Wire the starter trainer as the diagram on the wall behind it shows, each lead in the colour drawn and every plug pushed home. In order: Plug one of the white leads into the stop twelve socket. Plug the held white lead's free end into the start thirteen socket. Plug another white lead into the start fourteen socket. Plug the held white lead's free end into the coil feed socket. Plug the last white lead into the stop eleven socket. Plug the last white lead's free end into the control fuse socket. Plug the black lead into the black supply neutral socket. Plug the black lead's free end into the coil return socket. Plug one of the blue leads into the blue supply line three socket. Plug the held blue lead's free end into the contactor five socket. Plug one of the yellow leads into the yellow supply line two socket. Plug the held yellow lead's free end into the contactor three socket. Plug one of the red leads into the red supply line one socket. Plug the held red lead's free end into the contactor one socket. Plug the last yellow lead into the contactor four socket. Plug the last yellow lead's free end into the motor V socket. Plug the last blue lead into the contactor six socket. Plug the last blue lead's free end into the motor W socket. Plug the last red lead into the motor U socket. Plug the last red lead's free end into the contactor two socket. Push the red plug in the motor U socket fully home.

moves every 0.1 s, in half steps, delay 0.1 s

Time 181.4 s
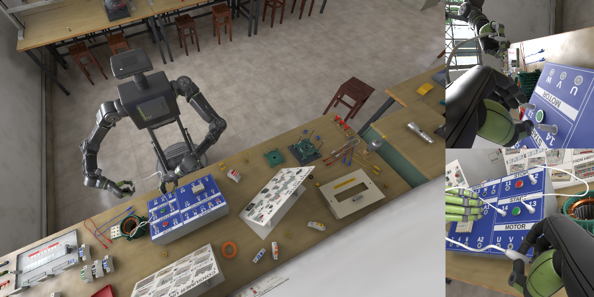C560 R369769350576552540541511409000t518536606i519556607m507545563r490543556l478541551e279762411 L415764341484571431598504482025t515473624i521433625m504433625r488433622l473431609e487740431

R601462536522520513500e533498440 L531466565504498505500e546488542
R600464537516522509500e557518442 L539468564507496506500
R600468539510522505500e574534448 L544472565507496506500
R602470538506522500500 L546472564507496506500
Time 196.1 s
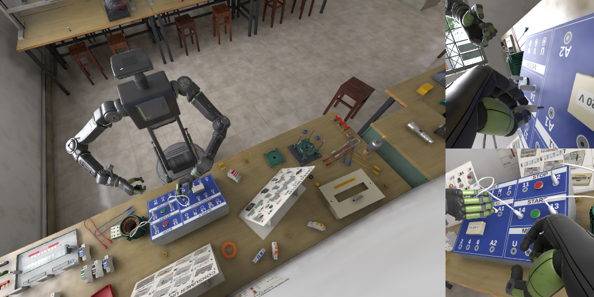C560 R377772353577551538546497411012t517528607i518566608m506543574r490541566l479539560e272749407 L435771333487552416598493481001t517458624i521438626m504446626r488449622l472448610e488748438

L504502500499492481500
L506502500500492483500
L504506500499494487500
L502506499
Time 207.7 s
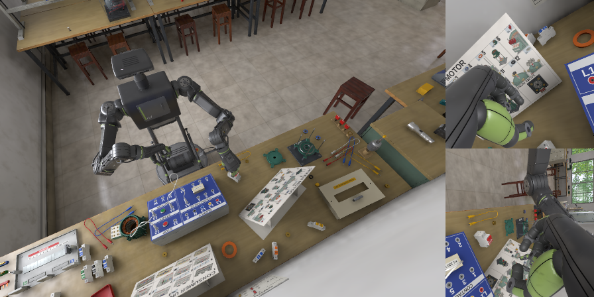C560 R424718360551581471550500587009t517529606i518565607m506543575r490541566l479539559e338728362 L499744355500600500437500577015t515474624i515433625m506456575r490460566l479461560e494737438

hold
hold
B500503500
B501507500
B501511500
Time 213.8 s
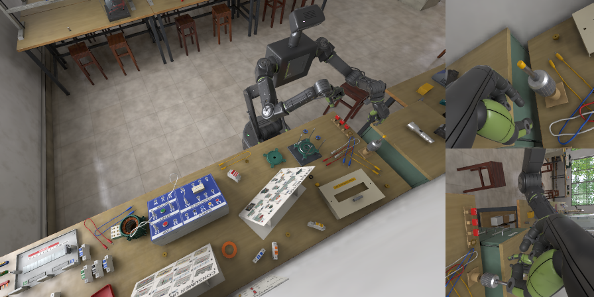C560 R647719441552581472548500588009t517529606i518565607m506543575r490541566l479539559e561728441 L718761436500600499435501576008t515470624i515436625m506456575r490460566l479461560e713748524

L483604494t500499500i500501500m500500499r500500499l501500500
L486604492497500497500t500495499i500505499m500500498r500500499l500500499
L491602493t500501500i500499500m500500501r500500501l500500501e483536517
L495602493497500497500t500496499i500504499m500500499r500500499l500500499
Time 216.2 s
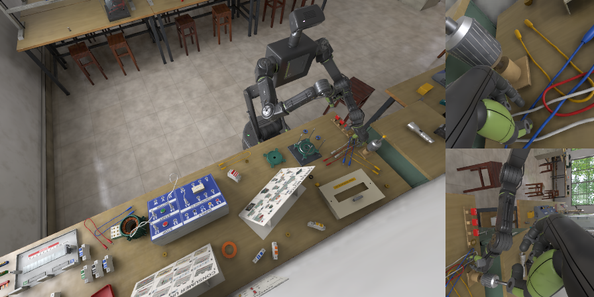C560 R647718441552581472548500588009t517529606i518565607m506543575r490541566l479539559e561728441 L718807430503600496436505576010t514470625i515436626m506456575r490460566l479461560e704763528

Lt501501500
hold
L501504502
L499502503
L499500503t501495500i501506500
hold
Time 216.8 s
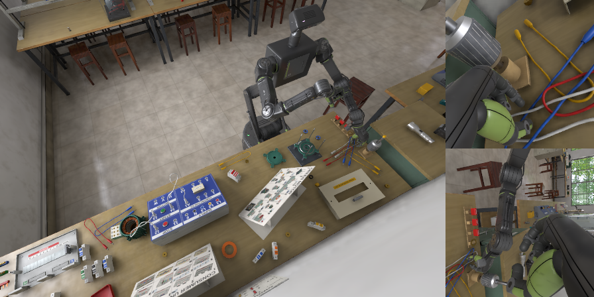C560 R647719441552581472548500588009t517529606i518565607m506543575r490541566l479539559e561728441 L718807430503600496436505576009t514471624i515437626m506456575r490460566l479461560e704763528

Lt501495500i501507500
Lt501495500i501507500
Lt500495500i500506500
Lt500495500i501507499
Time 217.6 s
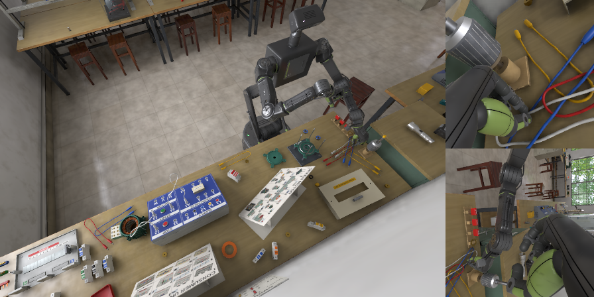C560 R647718441552581472548500588009t517529606i518565607m506543575r490541566l479539559e561728441 L718807429503600496436505576000t515462626i517449626m506456575r490460566l479461560e704763528

hold
Lt501492497i501505498m500500499l500500499
Lt501488496i502510497m500500497r500500498l500500498
Lt501485494i502514495r500500497l501500497
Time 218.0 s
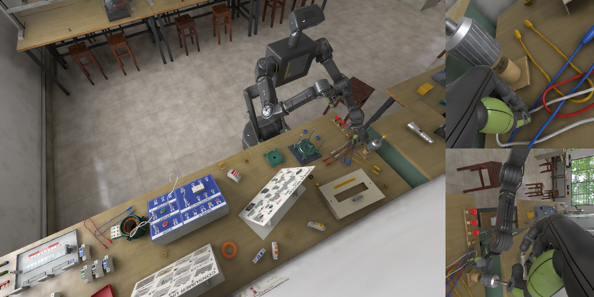C560 R647719441552581472548500588009t517529606i518565607m506543575r490541566l479539559e561728441 L718807430503600496436505576000t515461625i517448626m506456574r490460566l479461559e704763528

Li502514495m500500497
Lm500500497r500500497l501499497
Lt501484495m500500497r500500497
Lm500500497l500500498
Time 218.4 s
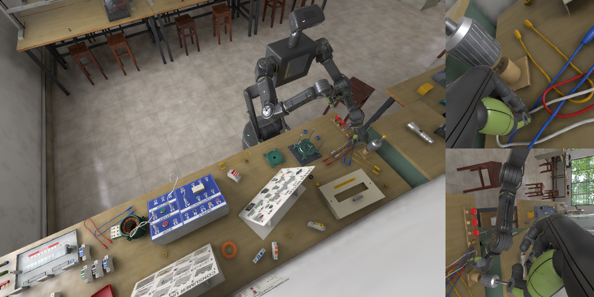C560 R647719441552581472548500588009t517529606i518565607m506543575r490541566l479539559e561728441 L718807429503600496436505576000t515462625i517450625m506456570r491460562l479460555e704763528

L501498504t501483495i502513495m500500497r500500497l500500498
L502492506m500500497l500500498
L504486505m500500497r500500497l500499498
L502482506m500500497r499499498l500499498
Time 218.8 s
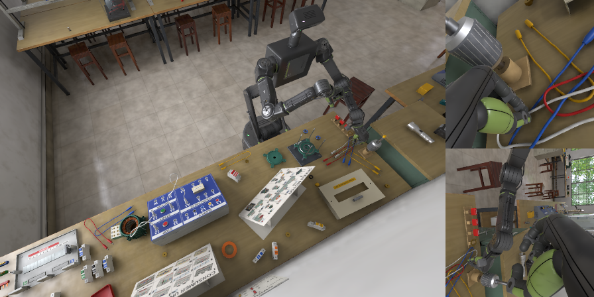C560 R647719441552581472548500588009t517529606i518565607m506543575r490541566l479539559e561728441 L718806430503600496435505576000t515461626i517450625m507456566r491460559l479460553e704763528

L501480504m500500497
L501482504m500499498l500499499
L501486504r500499499l500499499
L499492503
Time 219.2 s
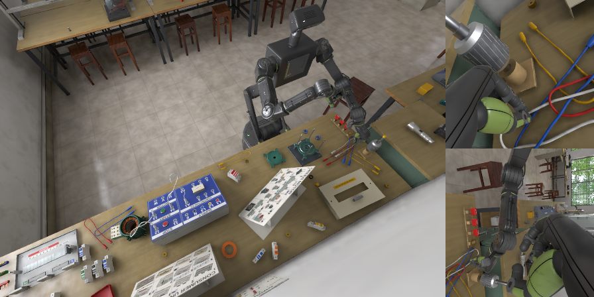C560 R647718441552581472548500588009t517529606i518565607m506543575r490541566l479539559e561728441 L719803431503600496436505576000t515461626i517449625m507455563r490459557l478459551e705762529

Lr500499499
Lr500498499
hold
hold
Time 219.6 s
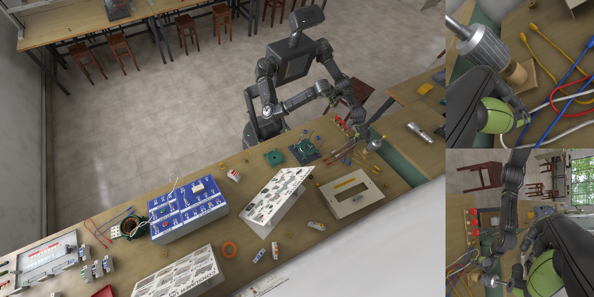C560 R647719441552581472548500588009t517529606i518565607m506543575r490541566l479539559e561728441 L719803431503600496436505576000t515461626i517449625m506455563r490457556l478458551e705762529

L501494504
L509484512
L517474521
L520470525
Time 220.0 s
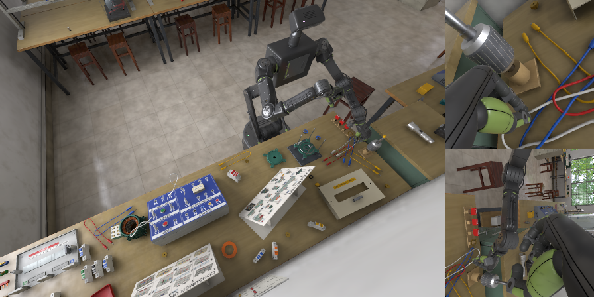C560 R647719441552581472548500588009t517529606i518565607m506543575r490541566l479539559e561728441 L721800433503600496435505576000t515461626i517449625m506455563r490457556l478458551e707761530

L518470525
L518468525e524486519
L517466523
L515466522
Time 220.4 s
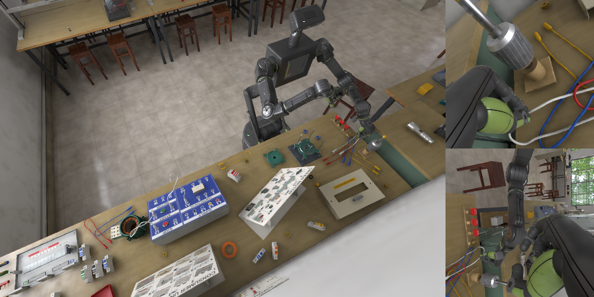C560 R647719441552581472548500588009t517529606i518565607m506543575r490541566l479539559e561728441 L725794438503600496435505576000t515461626i517449625m506455563r490457556l478458551e712759535

L515464522
L515462522
L512462519499500498500
L509462518497500497500
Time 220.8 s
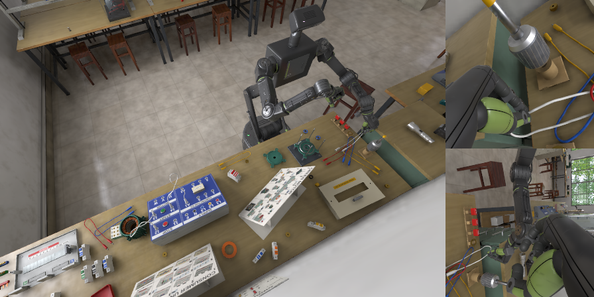C560 R647719441552581472548500588009t517529606i518565607m506543575r490541566l479539559e561728441 L728786442504600496435506576000t515461626i517449625m506455563r490457556l478458551e716757538

L506460517497500497500
L504458516497500497500
L501458515494500496500
L499458515494500496500
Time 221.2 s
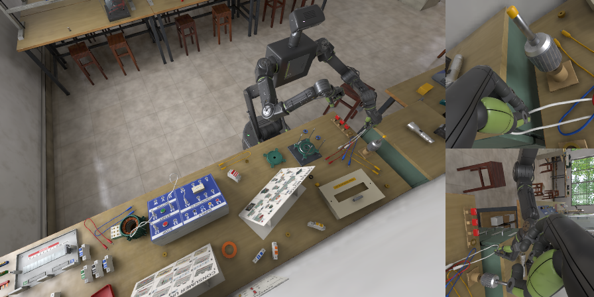C560 R647719441552581472548500588009t517529606i518565607m506543575r490541566l479539559e561728441 L729778445506599492436510576000t515461626i517449625m506455563r490457556l478458551e718755541

L499458513494500496500
L499456513493500494500
L501460513
L498474507497500497500
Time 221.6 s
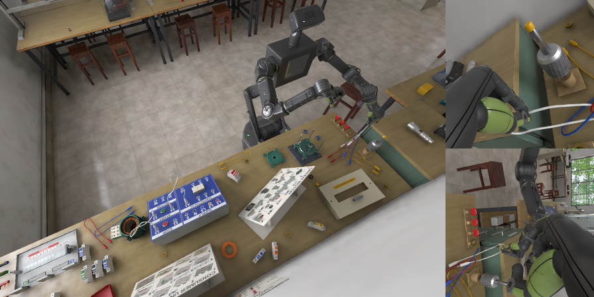C560 R647719441552581472548500588009t517529606i518565607m506543575r490541566l479539559e561728441 L730770447510599488436516575000t515461626i517449625m506455563r490457556l478458551e720753543

hold
hold
L499498503
hold
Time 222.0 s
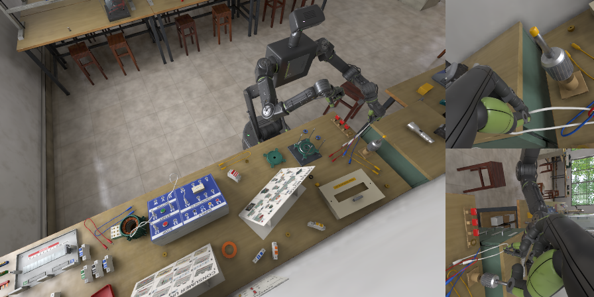C560 R647719441552581472548500588009t517529606i518565607m506543575r490541566l479539559e561728441 L730769447511599487436517575000t515461626i517449625m506455563r490457556l478458551e720753543

hold
hold
hold
hold
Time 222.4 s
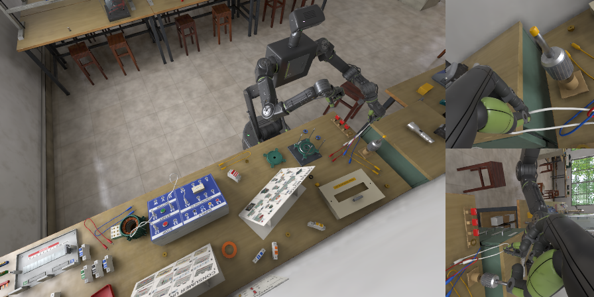C560 R647719441552581472548500588009t517529606i518565607m506543575r490541566l479539559e561728441 L730769448511599487436517575000t515461626i517449625m506455563r490457556l478458551e720753544

L514494510
L531492520
L538490526499500498500
L538490526
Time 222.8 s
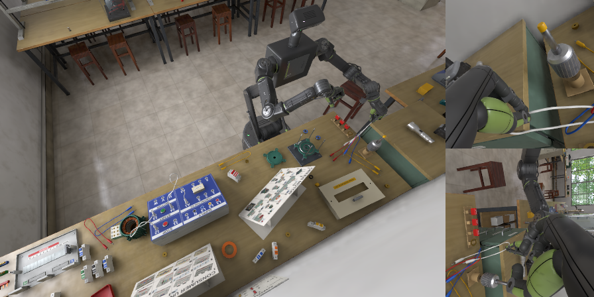C560 R647719441552581472548500588009t517529606i518565607m506543575r490541566l479539559e561728441 L735768451511599487436517575000t515461626i517450625m506455563r490457556l478458551e722752547

L537490524497500499500e516484530
L537492524
L537492524
L534492521
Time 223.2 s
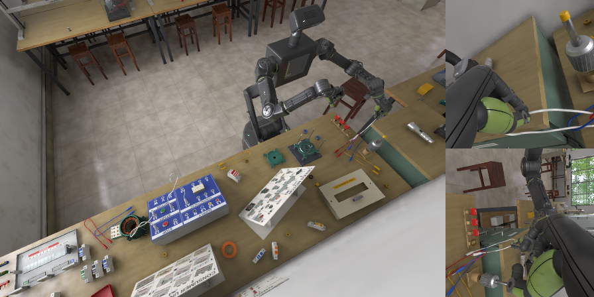C560 R647719441552581472548500588009t517529606i518565607m506543575r490541566l479539559e561728441 L744766456511598486436518575000t515461626i517450625m506455563r490457556l478458551e725749554

L520492514
hold
L498496501499500498500
hold
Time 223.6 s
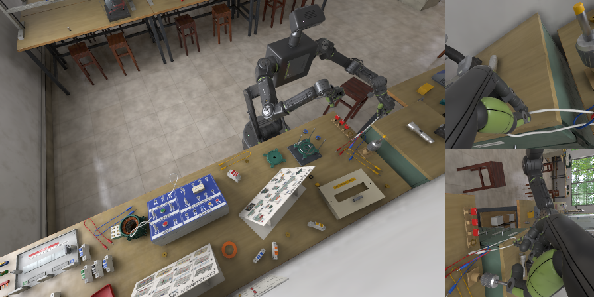C560 R647719441552581472548500588009t517529606i518565607m506543575r490541566l479539559e561728441 L747766458512598486436518575000t515461626i517450625m506455563r490457556l478458551e726748556

hold
hold
hold
L496496501
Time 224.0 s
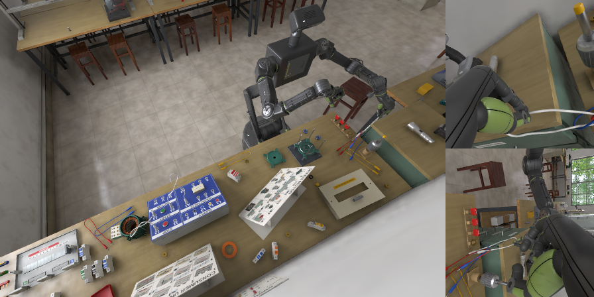C560 R647719441552581472548500588009t517529606i518565607m506543575r490541566l479539559e561728441 L747766458512598486437519575000t515461626i517450625m506455563r490457556l478458551e726748556

L494496502
hold
hold
hold
R481500477508520499500
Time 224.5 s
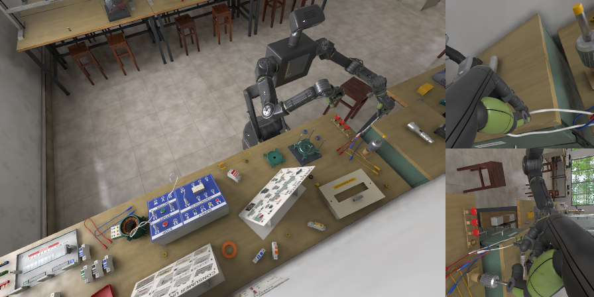C560 R647719441552581472548500588009t517529606i518565607m506543575r490541566l479539559e561728441 L746766458512598486436519575000t515461626i517450625m506455563r490457556l478458551e726748556

R463502452515540501500
R454504440520548501500
R456504442519548499500
R458504441517548500500
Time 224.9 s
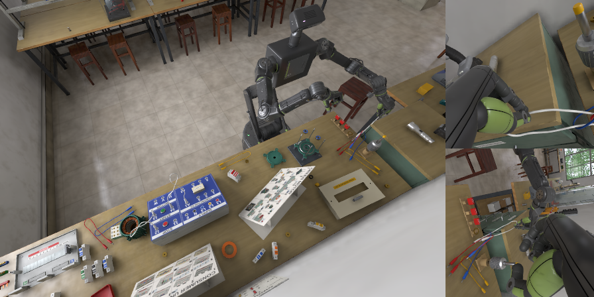C560 R640720431543585468570492571009t517529606i518565607m506543575r490541566l479539560e551730441 L746766458512598486437519575000t515461626i517450625m506455563r490457556l478458551e726748556

R459502443517548500500
R459502443520548501500
R458504441520548501500
R458504441517548500500
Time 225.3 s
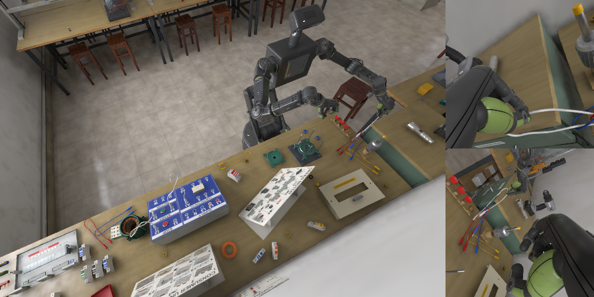C560 R631721418530589467590484540009t517529606i518565607m506543575r490541566l479539560e544730442 L746766458512598486437519575000t515461626i517450625m506455563r490457556l478458551e726748556

R456504442517548500500
R456502442517548500500
R458502441518548502500
R460502440518548502500
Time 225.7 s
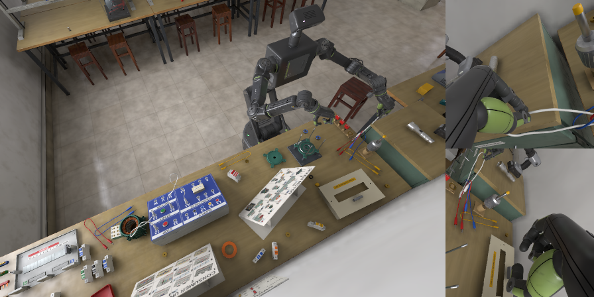C560 R622722405518594470598482503009t517529606i518565607m506543575r490541566l479539560e539728442 L746766458512598486437519575000t515461626i517450625m506455563r490457556l478458551e726748556

R460502440517548500500
R458502439517548500500
R456504440517548500500
R456504440518548502500
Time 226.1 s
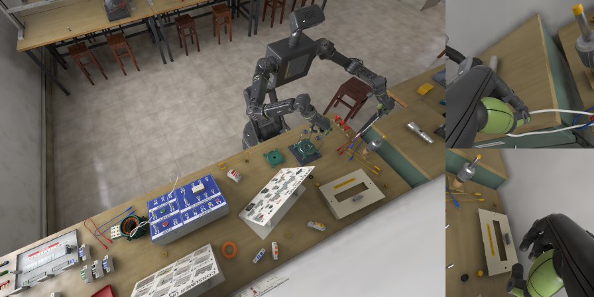C560 R613724392508597479593485466009t517529606i518565607m506543575r490541566l479539560e538725442 L746766458512598486437519575000t515461626i517450625m506455563r490457556l478458551e726748556

R458502439518548502500
R460502440517548500500
R458504441517548500500
R458504439518548502500
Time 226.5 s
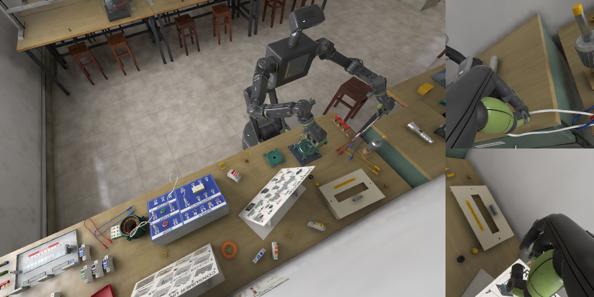C560 R604725379502600491574492433009t517529606i518565607m506543575r490541566l479539560e541721441 L746766458512598486437519575000t515461626i517450625m506455563r490457556l478458551e726748556

R459502443515544501500
R475500467509528501500
R490500491
hold
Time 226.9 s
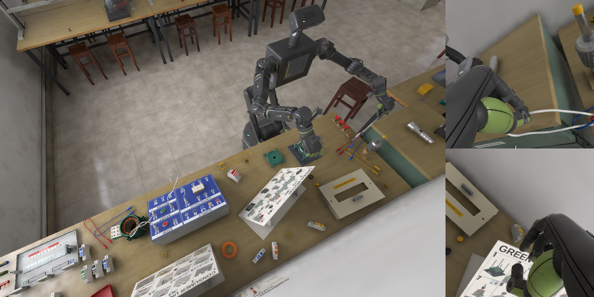C560 R598726370500600501555501416009t517529606i518565607m506543575r490541566l479539560e544717440 L746766457512598486437519575000t515461626i517450625m506455563r490457556l478458551e726748556

hold
hold
L497498499
L494498496 B500502501
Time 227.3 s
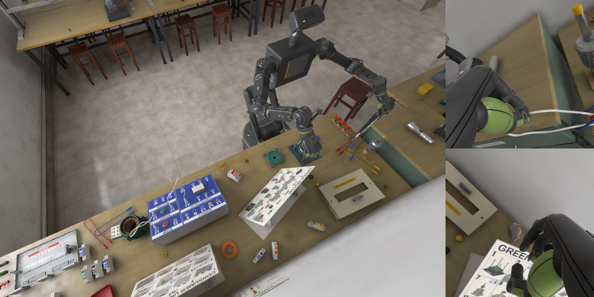C560 R597726370500600500555500416009t517529606i518565607m506543575r490541566l479539560e544717440 L746766457512598486437519575000t515461626i517450625m506455563r490457556l478458551e726748556

L490498495500502500500 B501503503
L487498494 B501504504
L484498491 B501505504
L481498488500502500500 B501507505
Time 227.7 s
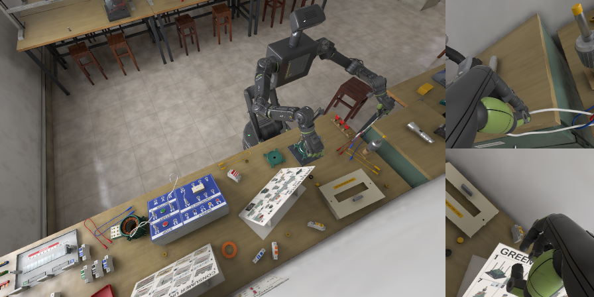C560 R601726370500600500556500417009t517529606i518565607m506543575r490541566l479539560e547717440 L746766457512598486436518575000t515461626i517450625m506455563r490457556l478458551e727749555

L478498487500504500500 B501508506
L475498484 B501508507
L472498483500502500500 B501509508
L466496479498504501500 B501510509
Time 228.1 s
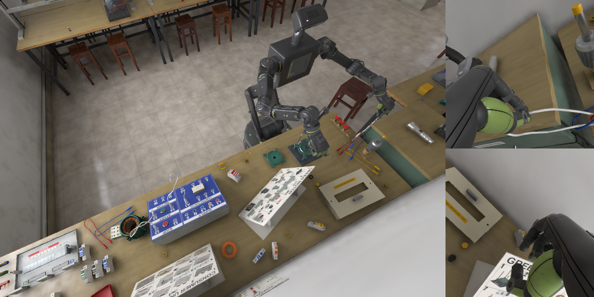C560 R608726371500600500557500418009t517529606i518565607m506543575r490541566l479539560e553717440 L746766457512598486436518575000t515461626i517450625m506455563r490457556l478458551e729750555

L466496477498504501500 B502511509
L463498476500504500500 B502512510
L460500474500504500500 B502513511
L458498473500504500500 B502514512
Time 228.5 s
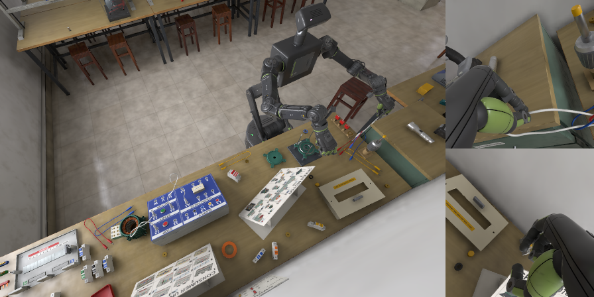C560 R618726373500600500560500420009t517529606i518565607m506543575r490541566l479539560e561717440 L746766457512598486436518575000t515461626i517450625m506455563r490457556l478458551e731751554

L455496472500506500500 B502515512
L456498469500506500500 B502515512
L454498470500504500500 B502516513
L450498470500504500500 B502516514
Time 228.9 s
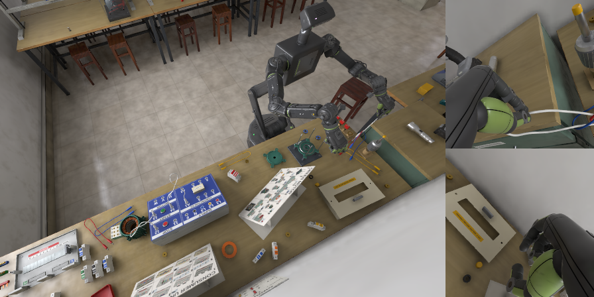C560 R631726376500600500563500422009t517529606i518565607m506543575r490541566l479539560e571717441 L746766458512598486436518575000t515461626i517450625m506455563r490457556l478458551e734753554

L449496468498506501500 B502516514
L449498466498506501500e486498463 B502517514
L449498466500506500500 B502517514
L451498467500506500500 B503517514
